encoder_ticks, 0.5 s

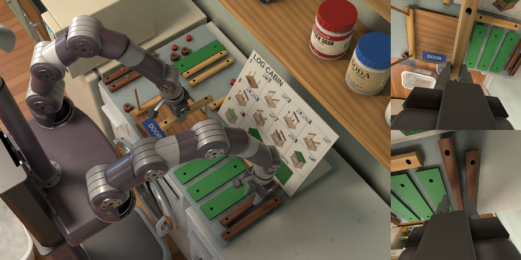R joints 19 54 15 76 -5 44 -17, 466 -346 72, -18 0 -98, 3 -100 -1, 35. L joints -36 19 18 103 -7 35 41, 393 -30 229, 11 0 -99, 1 -100 0, 25. Torso joints 807. Base. Camera -53 -846 1694, 27 43 -86, 82 -57 -3
2269,2660,2224,2916,1995,2550,1849,35,1644,2262,2255,3217,1972,2450,2519,25,807,0,0,2048

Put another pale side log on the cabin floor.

2269,2658,2224,2919,1995,2549,1850,35,1643,2276,2265,3215,1969,2429,2521,0,807,0,0,2048
